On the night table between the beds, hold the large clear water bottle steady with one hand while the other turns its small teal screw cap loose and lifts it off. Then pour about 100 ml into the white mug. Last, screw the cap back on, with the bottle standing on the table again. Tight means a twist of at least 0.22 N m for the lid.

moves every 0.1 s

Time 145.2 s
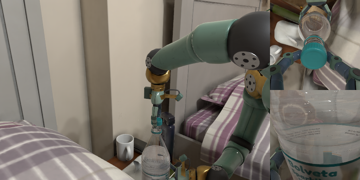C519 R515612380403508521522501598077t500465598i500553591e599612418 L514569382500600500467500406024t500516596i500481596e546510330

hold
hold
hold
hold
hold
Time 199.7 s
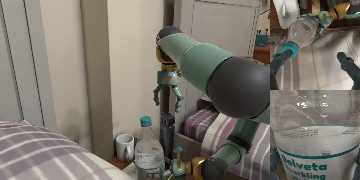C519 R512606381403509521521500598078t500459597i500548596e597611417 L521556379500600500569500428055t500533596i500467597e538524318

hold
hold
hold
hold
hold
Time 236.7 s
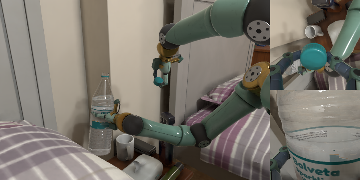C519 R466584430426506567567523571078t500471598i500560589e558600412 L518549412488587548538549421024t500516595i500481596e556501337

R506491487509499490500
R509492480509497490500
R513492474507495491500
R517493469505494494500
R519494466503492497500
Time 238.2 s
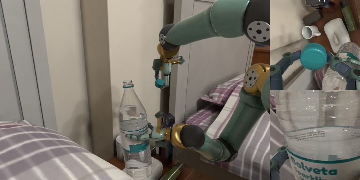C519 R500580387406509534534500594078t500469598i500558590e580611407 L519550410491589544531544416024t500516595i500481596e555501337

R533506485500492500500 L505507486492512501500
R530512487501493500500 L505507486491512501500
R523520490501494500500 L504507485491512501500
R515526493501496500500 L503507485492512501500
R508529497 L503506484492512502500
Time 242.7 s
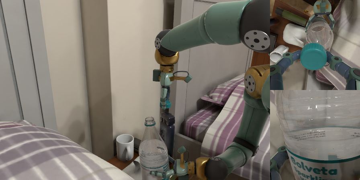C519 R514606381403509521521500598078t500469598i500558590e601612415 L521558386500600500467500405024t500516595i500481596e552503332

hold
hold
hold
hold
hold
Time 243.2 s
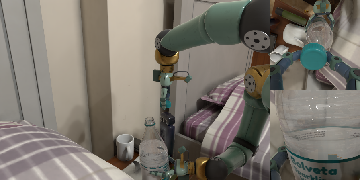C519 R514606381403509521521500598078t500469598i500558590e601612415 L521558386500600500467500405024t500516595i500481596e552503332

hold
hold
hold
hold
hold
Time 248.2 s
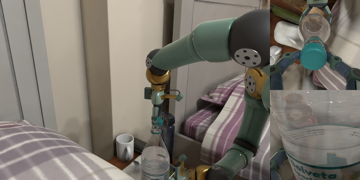C519 R515612379403509521522501598078t500468598i500557591e601612414 L515569382500600500467500405024t500516595i500481596e547509330

hold
hold
hold
Ri500426491
hold
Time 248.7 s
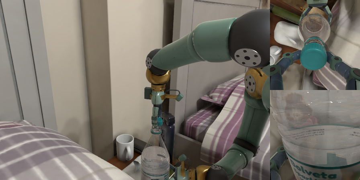C519 R515612379403509521522501598078t500468598i500557591e601612414 L515569382500600500467500405024t500516595i500481596e547509330

hold
hold
hold
hold
hold
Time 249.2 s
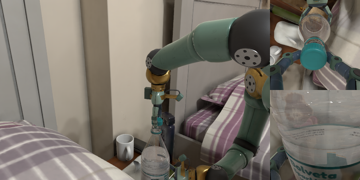C519 R515612379403509521522501598078t500468598i500557591e601612414 L515569382500600500467500405024t500516595i500481596e547509330

hold
hold
hold
hold
hold
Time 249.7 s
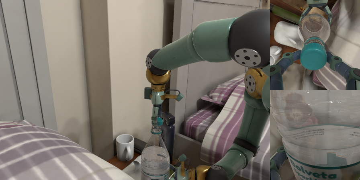C519 R515612379403509521522501598078t500468598i500557591e601612414 L515569382500600500467500405024t500516595i500481596e547509330

hold
hold
hold
hold
hold
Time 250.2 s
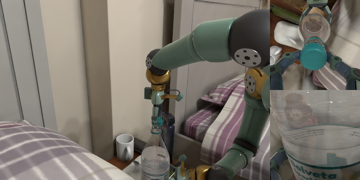C519 R515612379403509521522501598078t500468598i500557591e601612414 L515569382500600500467500405024t500516595i500481596e547509330

Rt500539486i500427492
hold
hold
hold
L501501499
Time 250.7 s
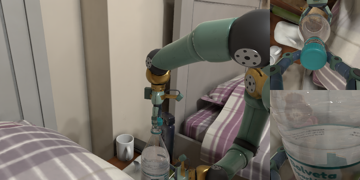C519 R515612379403509521522501598078t500468598i500557591e601612414 L515569382500600500467500405024t500516595i500481596e547509330

L501503499
L501504499
L501504499
L501504499
L501505499
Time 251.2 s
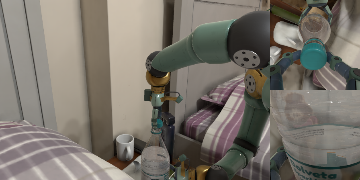C519 R515612379403509521522501598078t500468598i500557591e601612414 L515571382500600500467500405024t500516595i500481596e547510331

L501505499
L501505499
L501504499
L501504499
hold
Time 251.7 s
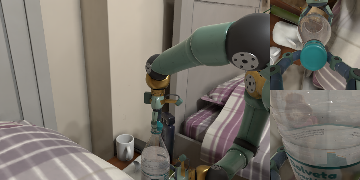C519 R515612379403509521522501598078t500468598i500557591e601612414 L515573382500600500467500405024t500516595i500481596e546510331

hold
hold
hold
Ri500428493
hold
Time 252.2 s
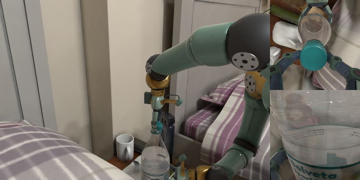C519 R515612379403509521522501598078t500468598i500557591e601612414 L515573382500600500467500405024t500516595i500481596e546510331

hold
hold
hold
hold
hold
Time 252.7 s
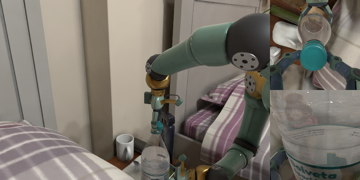C519 R515612379403509521521501598078t500468598i500557591e601612414 L515573382500600500467500405024t500516595i500481596e546510331

hold
hold
hold
hold
hold
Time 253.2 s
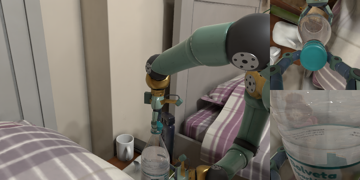C519 R515612379403509521522501598078t500468598i500557591e601612414 L515573382500600500467500405024t500516595i500481596e546510331

hold
hold
hold
hold
hold
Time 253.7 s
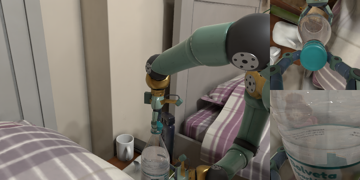C519 R515612379403509521522501598078t500468598i500557591e601612414 L515573382500600500467500405024t500516595i500481596e546510331

hold
hold
Ri500429494
hold
hold
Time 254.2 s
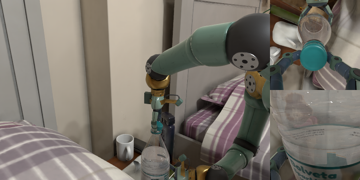C519 R515612379403509521522501598078t500468598i500557591e601612414 L515573382500600500467500405024t500516595i500481596e546510331

hold
hold
hold
hold
hold
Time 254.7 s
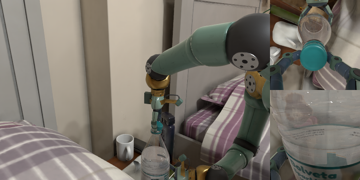C519 R515612379403509521522501598078t500468598i500557591e601612414 L515573382500600500467500405024t500516595i500481596e546510331

hold
hold
hold
hold
hold
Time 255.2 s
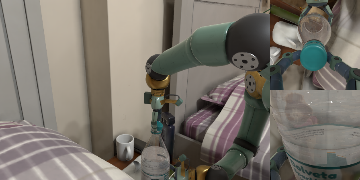C519 R515612379403509521522501598078t500468598i500557591e601612414 L515573382500600500467500405024t500516595i500481596e546510331

hold
hold
hold
hold
hold
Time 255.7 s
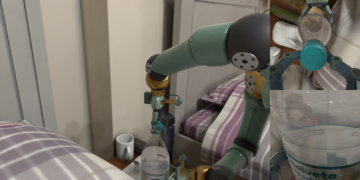C519 R515612379403509521522501598078t500468598i500557591e601612414 L515573382500600500467500405024t500516595i500481596e546510331

Ri500430495
hold
hold
hold
hold
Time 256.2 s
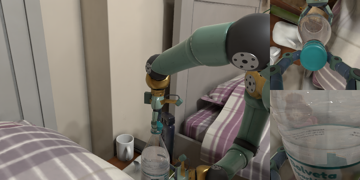C519 R515612379403509521522501598078t500468598i500557591e601612414 L515573382500600500467500405024t500516595i500481596e546510331

hold
hold
hold
hold
hold
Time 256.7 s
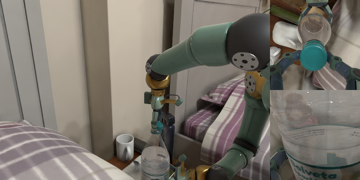C519 R515612379403509521522501598078t500468598i500557591e601612414 L515573382500600500467500405024t500516595i500481596e546510331

hold
hold
hold
hold
hold
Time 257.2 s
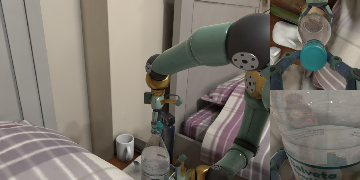C519 R515612379403509521522501598078t500468598i500557591e601612414 L515573382500600500467500405024t500516595i500481596e546510331

hold
hold
hold
hold
Ri500431495
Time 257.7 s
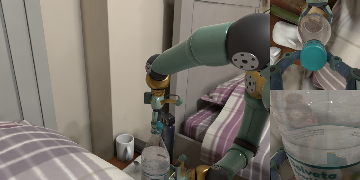C519 R515612379403509521522501598078t500468598i500557591e601612414 L515573382500600500467500405024t500516595i500481596e546510331

hold
hold
hold
hold
hold
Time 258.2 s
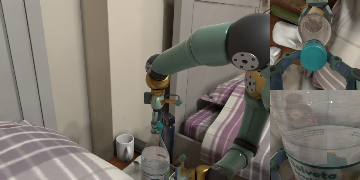C519 R515612379403509521522501598078t500468598i500557591e601612414 L515573382500600500467500405024t500516595i500481596e546510331

hold
hold
hold
hold
hold
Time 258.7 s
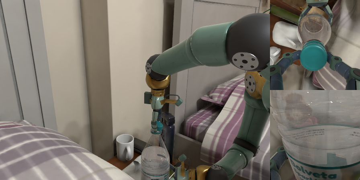C519 R515612379403509521522501598078t500468598i500557591e601612414 L515573382500600500467500405024t500516595i500481596e546510331

hold
Ri500432496
hold
hold
hold
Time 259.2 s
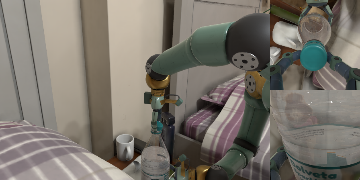C519 R515612379403509521522501598078t500468598i500557591e601612414 L515573382500600500467500405024t500516595i500481596e546510331

hold
hold
hold
hold
hold
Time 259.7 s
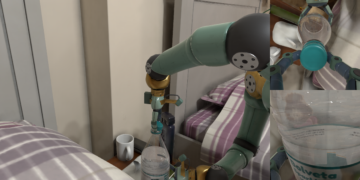C519 R515612379403509521522501598078t500468598i500557591e601612414 L515573382500600500467500405024t500516595i500481596e546510331

hold
hold
L501500499
L501498499499500498500
L501498500498500494500
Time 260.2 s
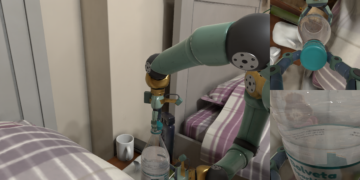C519 R515612379403509521521501598078t500468598i500557591e601612414 L515572382502600499467500405024t500516595i500481596e546511331

L500498500497500490500e491517503
L498498500496500488500
L498499499496500488500
L500500500497500490500
Ri500433497 L500500499498500492500
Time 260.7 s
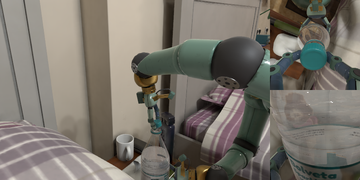C519 R515612379403509521522501598078t500468598i500557591e601612414 L514571382522597493467500405024t500516595i500481596e542520335

hold
L501501499499500499500
hold
hold
hold
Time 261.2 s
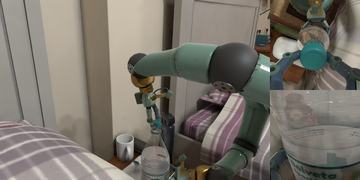C519 R515612379403509521522501598078t500468598i500557591e601612414 L514571382526596491467500405024t500516595i500481596e542522337

L501500499501500501500
L502500499502500504500
L502499498502500508500
L502498498504500512500
L503499499505500514500
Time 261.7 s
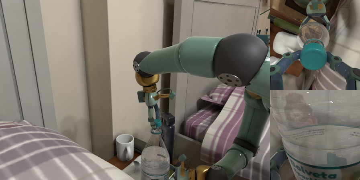C519 R515612379403509521522501598078t500468598i500557591e601612414 L514571382515599495467500406024t500516595i500481596e543517333

L503499499505500513500
L503500499504500510500
L502500499502500505500
hold
L501501499
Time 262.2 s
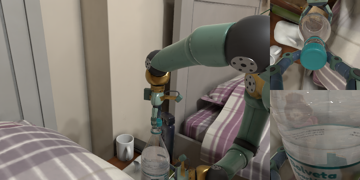C519 R515612379403509521522501598078t500468598i500557591e601612414 L514570382500600500467500406024t500516595i500481596e545511329

hold
Ri500434498
hold
hold
hold
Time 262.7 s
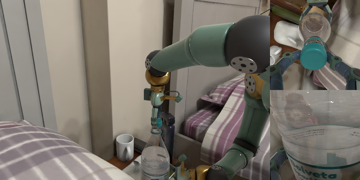C519 R515612379403509521522501598078t500468598i500557591e601612414 L514570382500600500467500406024t500516595i500481596e545511329

hold
hold
hold
hold
hold
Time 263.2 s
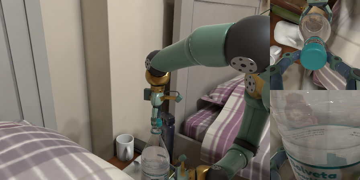C519 R515612379403509521522501598078t500468598i500557591e601612414 L514570382500600500467500406024t500516595i500481596e545511329

hold
hold
hold
hold
hold
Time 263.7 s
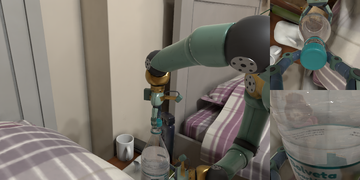C519 R515612379403509521522501598078t500468598i500557591e601612414 L514570382500600500467500406024t500516595i500481596e545511329

Rt500540486i500435498
hold
hold
hold
hold
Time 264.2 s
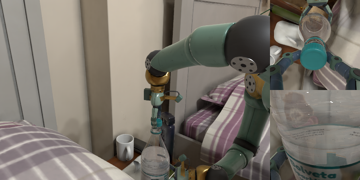C519 R515612379403509521522501598078t500468598i500557591e601612414 L514570382500600500467500406024t500516595i500481596e545511329

hold
L501501498
L501503498
L501504499
L501504499
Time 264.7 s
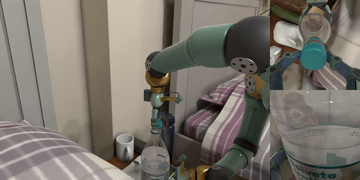C519 R515612379403509521522501598078t500468598i500557591e601612414 L514571382500600500467500406024t500516595i500481596e545511329

L501504499
L501504499
L501504499
L501503499
L501503499
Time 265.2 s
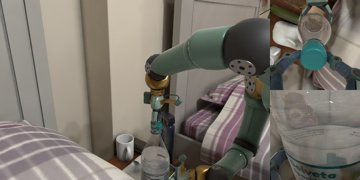C519 R515612379403509521522501598078t500468598i500557591e601612414 L514573382500600500467500406024t500516595i500481596e545512329

L501503499
hold
hold
hold
hold
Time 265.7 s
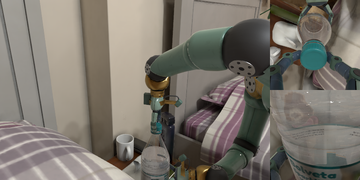C519 R515612379403509521522501598078t500468598i500557591e601612414 L514573382500600500467500406024t500516595i500481596e545512329

hold
hold
hold
hold
hold
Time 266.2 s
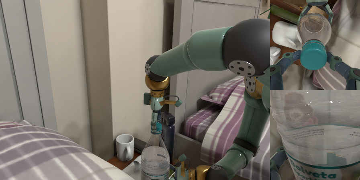C519 R515612379403509521522501598078t500468598i500557591e601612414 L514573382500600500467500406024t500516595i500481596e545512329

hold
hold
hold
hold
hold
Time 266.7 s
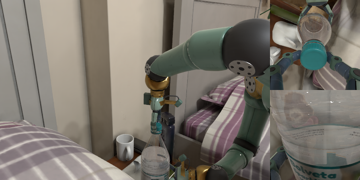C519 R515612379403509521522501598078t500468598i500557591e601612414 L514573382500600500467500406024t500516595i500481596e545512329

hold
hold
hold
hold
hold
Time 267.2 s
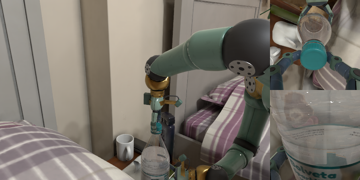C519 R515612379403509521522501598078t500468598i500557591e601612414 L514573382500600500467500406024t500516595i500481596e545512329

hold
hold
hold
hold
hold
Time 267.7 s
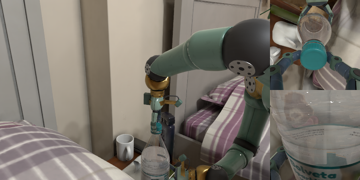C519 R515612379403509521522501598078t500468598i500557591e601612414 L514573382500600500467500406024t500516595i500481596e545512329

hold
hold
hold
hold
hold
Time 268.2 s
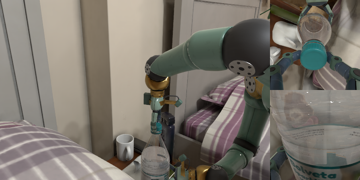C519 R515612379403509521522501598078t500468598i500557591e601612414 L514573382500600500467500406024t500516595i500481596e545512329

hold
hold
hold
hold
L501501499500514501500t500470480i500542466
